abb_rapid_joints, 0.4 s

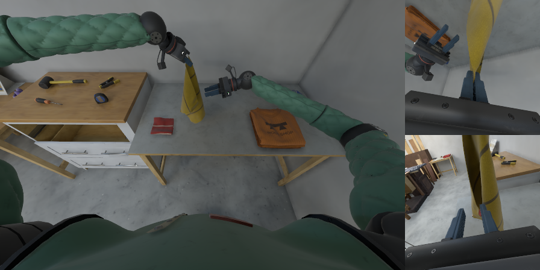R joints 57 45 -64 105 124 -45 -61, 751 -24 1114, -3 95 -31, 100 3 0, 31. L joints 101 47 -96 116 78 -49 -152, 784 62 1249, 45 -49 -74, 74 67 0, 2. Torso joints 802. Base. Head 0 53. Camera 140 0 1552, 60 0 -80, 0 -100 0
T_ROB_R: MoveAbsJ [56.8,44.8,-64.2,104.6,124.4,-44.9,-61.1], vmax, fine, tool0;
T_ROB_R: g_MoveTo 30.8;
T_ROB_L: MoveAbsJ [100.8,47.3,-96.5,116.2,78.5,-49.4,-152.2], vmax, fine, tool0;
T_ROB_L: g_MoveTo 1.9;
Set_torso [802.0];
Set_base [0.0,0.0,0.0];
Set_head [0.0,52.7];

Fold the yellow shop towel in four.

T_ROB_R: MoveAbsJ [56.1,41.8,-64.8,103.0,123.4,-45.5,-62.0], vmax, fine, tool0;
T_ROB_L: MoveAbsJ [100.8,47.3,-96.4,116.1,78.5,-49.3,-152.3], vmax, fine, tool0;
T_ROB_L: g_MoveTo 0.0;
Set_head [-0.1,52.6];
